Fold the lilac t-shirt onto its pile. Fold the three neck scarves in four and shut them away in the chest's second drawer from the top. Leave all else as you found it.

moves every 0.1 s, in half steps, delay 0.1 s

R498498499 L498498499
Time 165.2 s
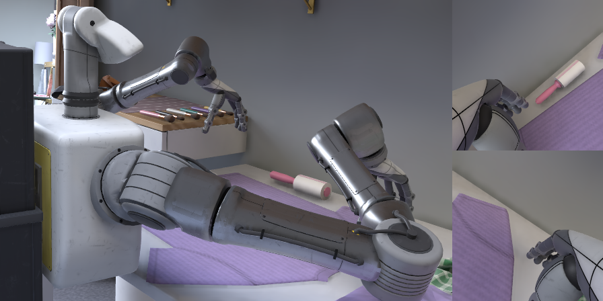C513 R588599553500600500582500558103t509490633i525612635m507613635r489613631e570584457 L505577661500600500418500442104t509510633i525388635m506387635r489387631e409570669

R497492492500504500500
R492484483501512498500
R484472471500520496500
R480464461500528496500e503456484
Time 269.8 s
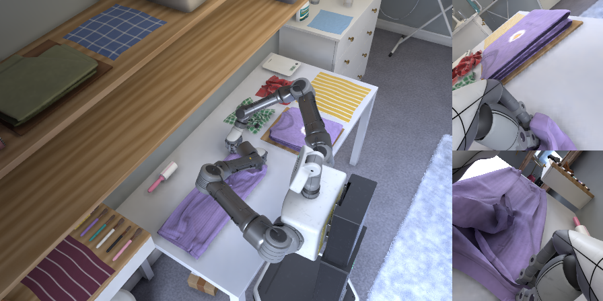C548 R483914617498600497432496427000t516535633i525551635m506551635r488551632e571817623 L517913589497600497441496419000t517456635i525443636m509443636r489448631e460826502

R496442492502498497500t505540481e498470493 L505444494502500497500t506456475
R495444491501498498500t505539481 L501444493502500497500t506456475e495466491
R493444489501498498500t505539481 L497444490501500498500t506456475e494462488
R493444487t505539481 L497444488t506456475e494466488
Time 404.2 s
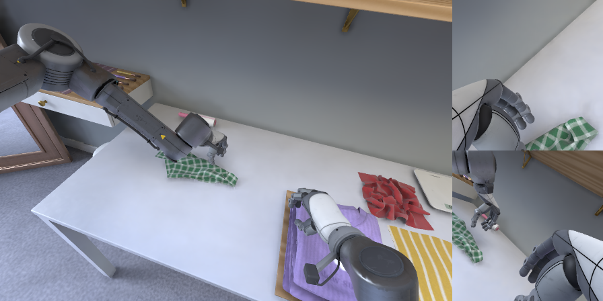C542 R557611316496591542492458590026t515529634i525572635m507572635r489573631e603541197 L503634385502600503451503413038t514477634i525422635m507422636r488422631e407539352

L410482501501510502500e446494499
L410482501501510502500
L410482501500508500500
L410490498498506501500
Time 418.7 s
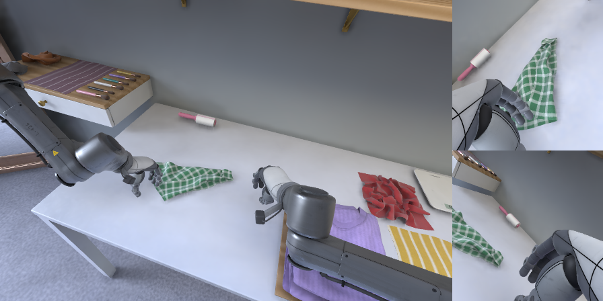C542 R536620339496597525484475595026t515529634i525572635m507572635r489572631e604558235 L448642353491599488446485417050t513482634i525416636m506415636r488414632e364534345

R447524550489494498500 L499510513498516501500t501491500i500506500m500505500e530500511
R449522549489496498500 L501508512498516501500t501497500i500505500m500505500r500506499
R449522549489496498500 L501508512498514501500i500502500m500501500r500505500
R447522550488496496500 L501508512500514503500t500494499i499505499m500503500
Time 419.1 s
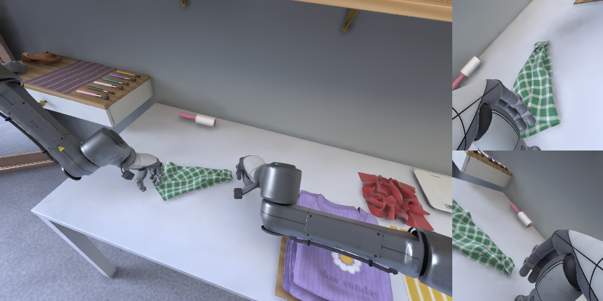C542 R526625351497599516480484597026t515529634i525572635m507572635r489572631e598560255 L448643357490599488436484425030t515472634i525427636m506425636r488424632e364534345

R446526548488494496500 L500510510500516503500t500498500i500501500r500501500
R444528542488494496500e434502601 L500510510498516501500t500499500m500502500
R441530535488494496500e429502597 L501510512498516501500
R438530534488494494500e422506594 L503512510500516503500i500499500
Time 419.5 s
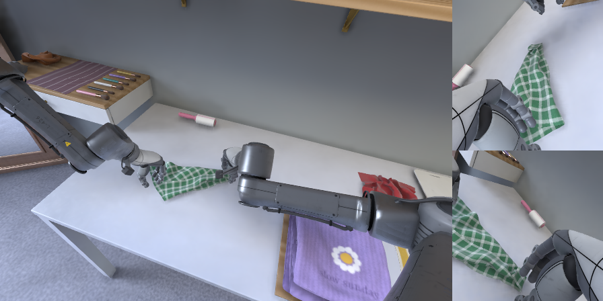C542 R513631363499600505475495597026t515529634i525572635m507572635r489572631e585560277 L449644362487599488427483434026t515470634i525429636m506428636r488427631e366531345

R437532532487494495500e417508591 L504514509500516503500
R437532532488496496500e412506587 L505516507498516501500
R439532531488494496500e411510578 L505518504498516501500
R439532531487494495500e402510577 L506520505498516504500
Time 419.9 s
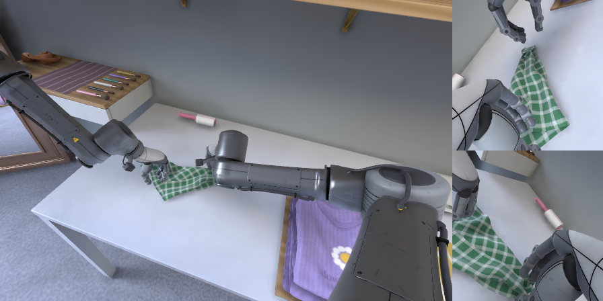C542 R501637370501600496472504596026t515529634i525572635m507572635r489572631e575560288 L451646365486598489420482442026t515471634i525428636m506428636r488427631e368531346

R439532531487494495500 L506518505498516504500
R440530530487494495500 L505518507500514503500
R442532529488494494500 L505520504500514503500
R446538524491496494500 L504522502498514504500
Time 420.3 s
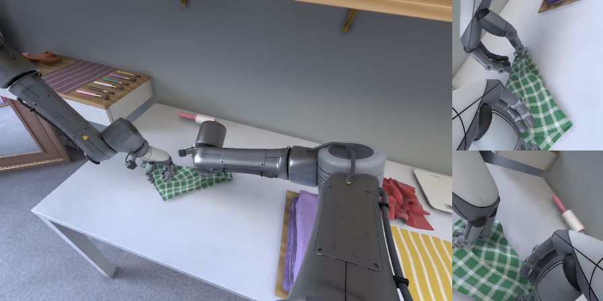C542 R488643378505599485468516593026t515529634i525572635m507572635r489572631e558560301 L453649368483598491414481452026t515471634i525428636m506428636r488427631e373530347

R453544514493496497500 L503526500498512504500
R468544503 L499528496
R482538496500498500500 L496526491
R489522488 L497520490
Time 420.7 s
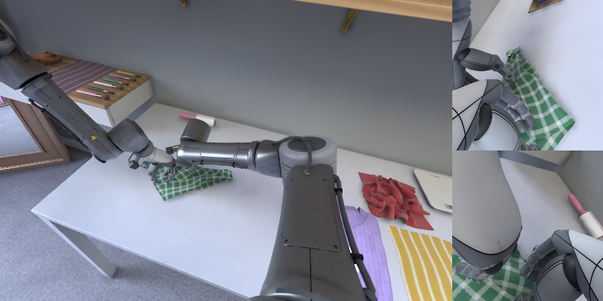C542 R478652384507598480466522592026t515529634i525572635m507572635r489572631e545564307 L454653370481598492411479460026t515471634i525428636m506428636r488427631e378531349

hold
hold
hold
R490506483497496500500 L495510489
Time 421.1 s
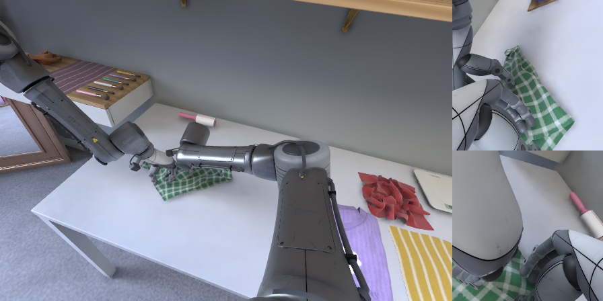C542 R478654384507598481467521592026t515529634i525572635m507572635r489572631e544566307 L454654370481598492411479460026t515471634i525428636m506428636r488427631e378533349

R489510481 L495514489498500501500
R489512481 L495520489
R491514480 L496524488
R491516480 L496524488
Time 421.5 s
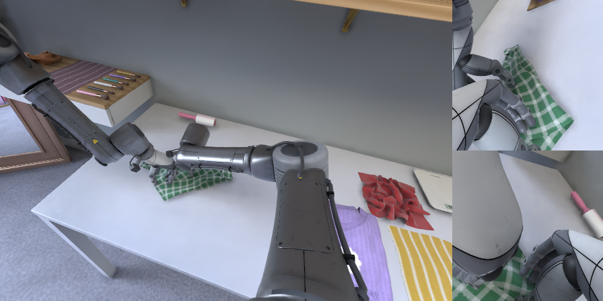C542 R478656385507598480466521592026t515529634i525572635m507572635r489572631e543567307 L454655369481598491411479460026t515471634i525428636m506428636r488427631e377535349

R489516481 L497522490
R488514479 L496520491
R488510479 L496516491
R488506479
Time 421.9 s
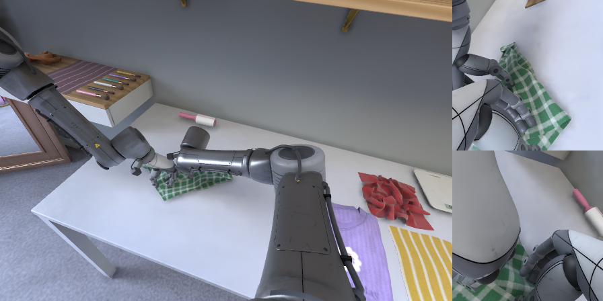C542 R478659384507598480466521592026t515529634i525572635m507572635r489572631e542569306 L454659369481598491411479460026t515471634i525428636m506428636r488427631e377538349

L495510489
hold
hold
L492510489
Ri500500501 L488510486
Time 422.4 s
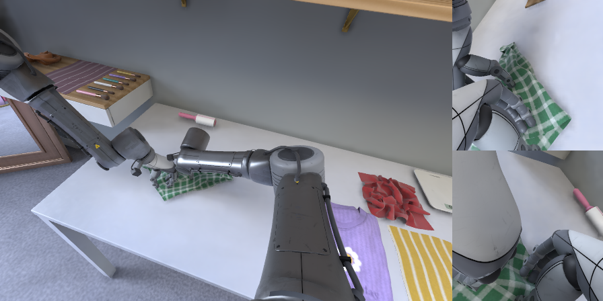C542 R478659384507598480466521592026t515529634i525572635m507572635r489572631e542570306 L455659369482598492411480460026t515471634i525429635m506428635r488427631e377539349

L482510486
L480510485i500499500
Ri499500500 L480510485
L481510484
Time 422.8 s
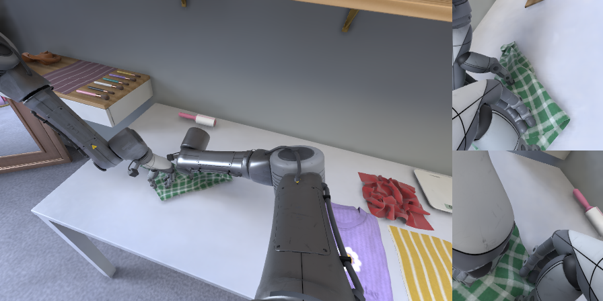C542 R478659384507598480466521592026t515529634i525571636m507572635r489572631e542570306 L452659368482598492411480459026t515471634i525428636m506428635r488427631e375539349

L480510485
Ri500501500 L480510485
L478510483i500501500
L478510483
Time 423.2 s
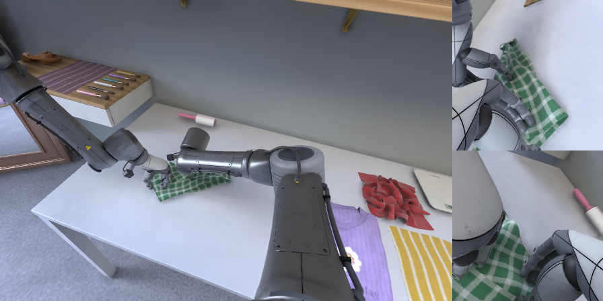C542 R478659384507598480466521592026t515529634i524571635m507572635r489572631e542570306 L449659367482598492411480459027t515471634i525427635m506428635r488427631e370539348

Ri501501500 L480510485
L481510484
L481510484
R488502479 L481510484
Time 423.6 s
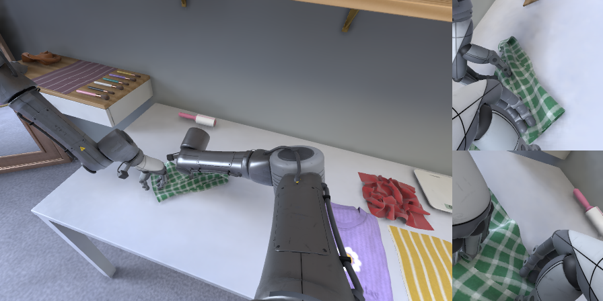C542 R478659384507598480466521592026t515529634i525571635m507572635r489572631e542570306 L446659366482598492411480459026t515471634i525428635m506428635r488427631e368539347

Ri500502500 L482510486i500501500
L485510486
hold
hold
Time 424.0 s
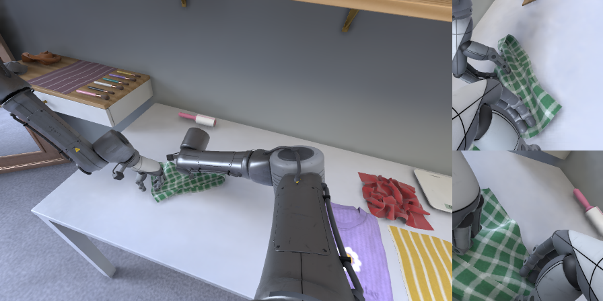C542 R478659384507598480466521592026t515529634i525572635m507572635r489572631e542570306 L443659365482598492411480459026t515471634i525429635m506428635r488427631e365540346

Ri500501501
hold
hold
R488506479
R488508479
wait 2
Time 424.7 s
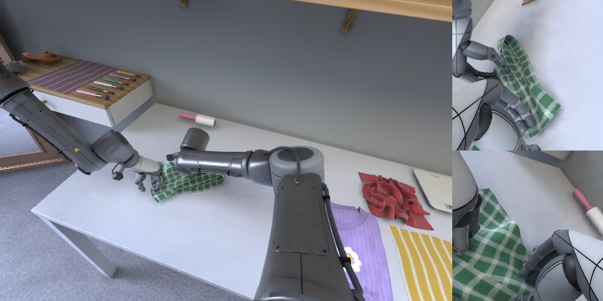C542 R478659384507598481466521592025t515529634i525571635m507572635r489572631e542570306 L443659365482598492411480459026t515471634i525429635m506428635r488427631e365540346

L492510489
L486510488
Ri500503500 L482510486
L478510483
L476510483
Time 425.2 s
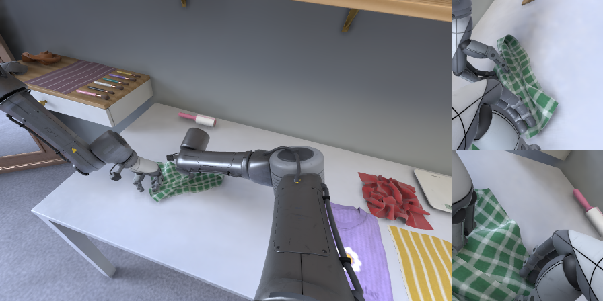C542 R478659384507598481466521592025t515529634i525570635m507572635r489572631e542570306 L441659364482598492411480459026t515471634i525429635m506428635r488427631e363540345

Ri500504501 L476510483
L476510483
L477508482
L477508482
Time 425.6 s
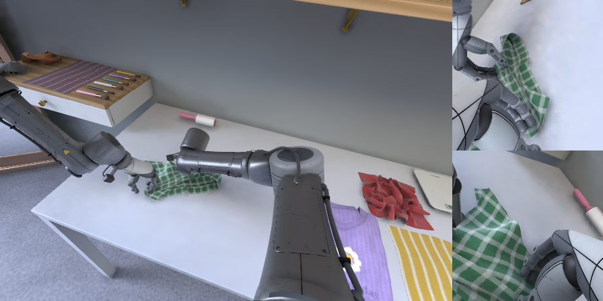C542 R478660384507598481466521592026t515529634i525571635m507572635r489572631e542570306 L437659362482598492411480459026t515471634i525429635m506428635r488427631e359540344

L477510482i501500500
L478510483
Ri501504502 L478510483
L480510485i499500500
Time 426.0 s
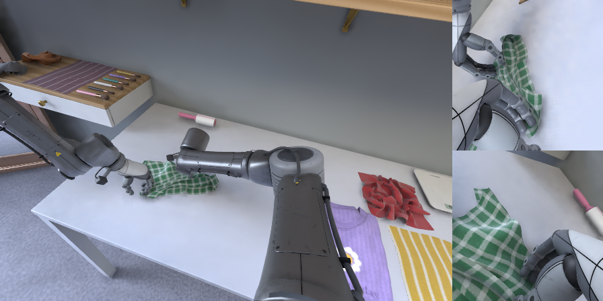C542 R478660384507598481466521592026t515529634i525571635m507572635r489572631e542570306 L433659360482598492411480459026t515471634i526428636m506428635r488427631e355540342

L485510486
hold
Ri500505501 L493510490
L494510492
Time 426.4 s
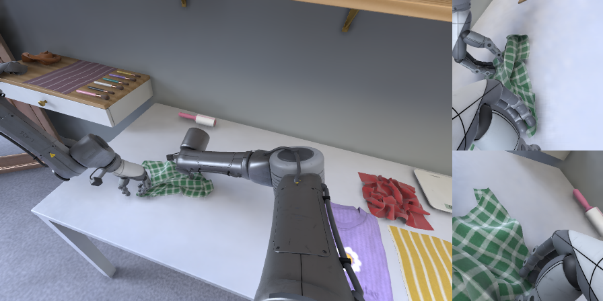C542 R478659384507598481466521592025t515529634i525571636m507572635r489572631e542570306 L431659359482598492411480459026t515471634i525428635m506428635r488427631e353540341

hold
Li500501500
hold
L497506492
Ri501506500 L497500492
L500496493502500499500
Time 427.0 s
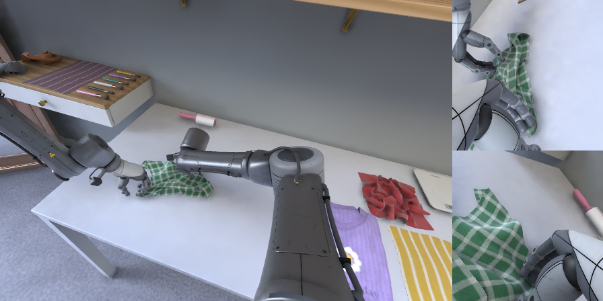C542 R478659384507598481466521592025t515529634i525571635m507572635r489572631e542570306 L430659359481598491411479459026t515471634i525429635m506428635r488427631e353540340

L503492493502500496500
L505494494503502490500
L509498496505502487500
R488506479i500505502 L509502499507500485500
